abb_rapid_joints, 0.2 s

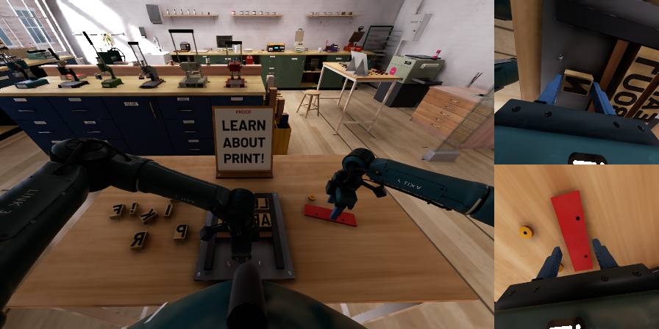R joints 67 57 -81 98 -104 82 -34, 457 -299 45, 0 0 -100, -97 26 0, 59. L joints 84 17 -110 113 -104 73 10, 324 14 32, 0 0 -100, 100 2 0, 55. Torso joints 476. Base. Head 0 40. Camera 114 0 533, 77 0 -64, 0 -100 0
T_ROB_R: MoveAbsJ [67.2,57.1,-81.0,98.1,-103.6,81.8,-33.8], vmax, fine, tool0;
T_ROB_R: g_MoveTo 58.8;
T_ROB_L: MoveAbsJ [84.3,16.5,-109.6,112.8,-103.9,72.6,10.2], vmax, fine, tool0;
T_ROB_L: g_MoveTo 55.2;
Set_torso [475.6];
Set_base [0.0,0.0,0.0];
Set_head [0.0,40.1];

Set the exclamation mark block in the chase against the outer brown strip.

T_ROB_L: MoveAbsJ [84.8,16.7,-109.1,113.1,-103.2,73.0,10.2], vmax, fine, tool0;
T_ROB_L: g_MoveTo 63.2;
Set_base [-0.2,0.2,0.0];
